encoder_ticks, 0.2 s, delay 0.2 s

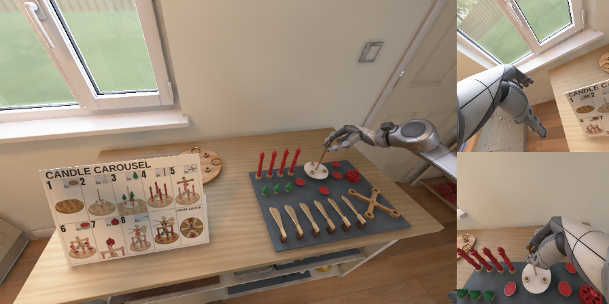R joints 4 72 0 85 -71 48 -172, 590 -483 958, 16 65 -74, 98 -21 3, 9, tips 16 37 134, 26 63 136, 7 62 135, -11 44 72. L joints 61 123 -37 129 100 -71 51, 455 480 1227, 0 -1 -100, -97 -26 0, 104, tips 9 10 133, 25 -112 135, 6 -113 135, -11 -113 131. Torso joints 681. Base. Camera 136 -14 1388, 74 -12 -66, -16 -99 0
2091,2871,2050,3009,1240,2597,90,9,16,37,134,26,63,136,7,62,135,-11,44,72,2748,3447,1630,3519,3181,1244,2632,104,9,10,133,25,-112,135,6,-113,135,-11,-113,131,681,0,0,2048

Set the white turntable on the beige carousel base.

2091,2871,2050,3009,1240,2597,90,0,18,44,134,26,55,135,7,54,135,-11,44,72,2747,3447,1630,3519,3181,1244,2632,104,9,10,133,25,-112,135,6,-113,135,-11,-113,131,681,0,0,2048
